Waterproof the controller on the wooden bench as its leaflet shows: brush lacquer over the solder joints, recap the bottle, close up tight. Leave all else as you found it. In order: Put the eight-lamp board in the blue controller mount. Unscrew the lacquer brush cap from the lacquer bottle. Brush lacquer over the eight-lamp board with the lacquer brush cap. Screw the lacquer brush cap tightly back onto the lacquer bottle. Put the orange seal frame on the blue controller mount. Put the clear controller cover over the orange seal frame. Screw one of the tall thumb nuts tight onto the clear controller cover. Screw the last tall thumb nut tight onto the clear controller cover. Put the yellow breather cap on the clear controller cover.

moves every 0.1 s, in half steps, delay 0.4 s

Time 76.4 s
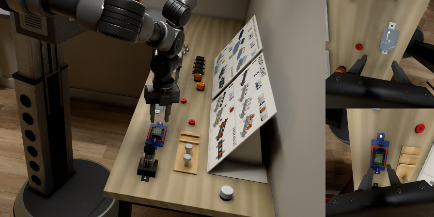C532 R517672500501600500596500527038e485573460 L523673568500600500400500509070e556573608

R517494376498402499500e467512462 L479532454
R516496380498406499500e467522462 L488530476
R513496394498416499500e473526468 L497520492
R511496410500430500500e484516481 L498510499
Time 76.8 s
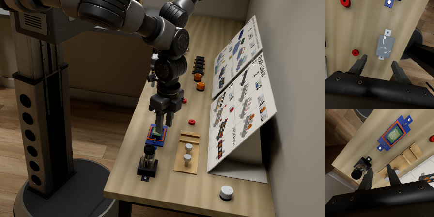C532 R520665475500600500556499583038e477561451 L520676561500600500400500509070e555575602

R506498438500448500500e496510494
R506498457498464499500e499510497
R502500477498480499500e499510497
hold
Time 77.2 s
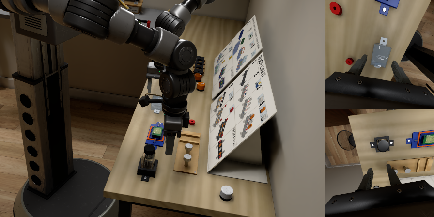C532 R524665452500600500496500600038e470564443 L518681556500600500400500509070e552581594

hold
hold
hold
hold
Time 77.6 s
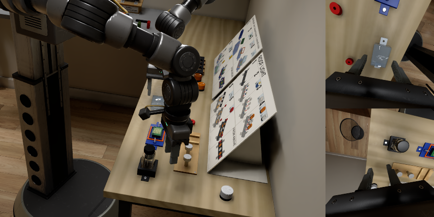C532 R525664444500600500474500596038e469566442 L518681556500600500400500509070e552581594

hold
hold
L497514501
L497528501
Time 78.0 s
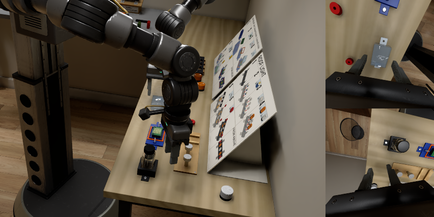C532 R525664444500600500474500597038e469567442 L518681556500600500400500509070e552581594

L497538501
L499538502
L500532500
L500522500
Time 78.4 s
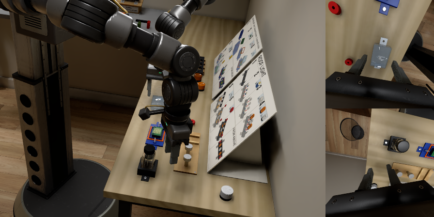C532 R525664444500600500474500597038e469567442 L517683556500600500400500509070e552582594

L498512499
hold
hold
hold
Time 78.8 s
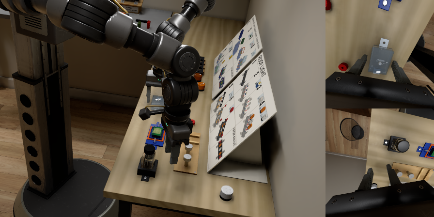C532 R525664444500600500474500597038e469567442 L517690556500600500400500509070e552588594

L502500501500500500478
hold
hold
hold
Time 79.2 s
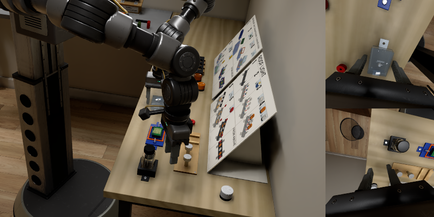C532 R525664444500600500474500597038e469567442 L517691556500600500400500509070e551589594

hold
hold
L499498502500500500495
hold
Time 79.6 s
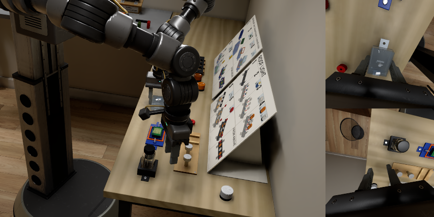C532 R525664444500600500474500597038e469567442 L517691556500600500400500509053e551589594

L500500500
hold
L498500499
hold
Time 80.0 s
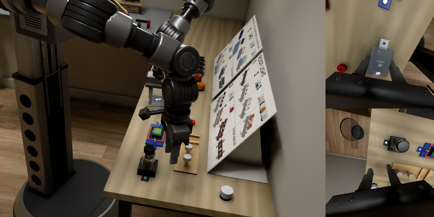C532 R525664444500600500474500597038e469567442 L517691556500600500400500509053e551589594

L500496500
L501478498
L499458491
L498442465500502500500
